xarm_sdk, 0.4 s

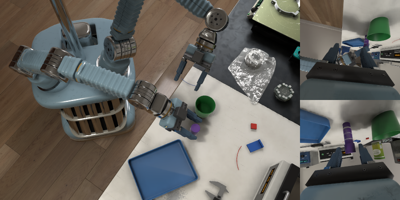R 529 400 84, 42 70 -58, -85 52 0, 53. L 373 410 119, 59 -51 -62, 65 76 0, 67. Camera 778 202 958, -40 8 -91, 19 98 0
right.set_servo_cartesian([529.2, 399.8, 84.1, 179.9, 54.5, -121.4])
right.set_gripper_position(475)
left.set_servo_cartesian([373.2, 410.2, 119.1, -179.9, 51.7, 139.2])
left.set_gripper_position(606)

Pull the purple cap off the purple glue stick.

right.set_servo_cartesian([530.1, 402.0, 82.4, 180.1, 54.8, -121.2])
left.set_servo_cartesian([373.3, 410.2, 119.0, -179.9, 51.7, 139.2])
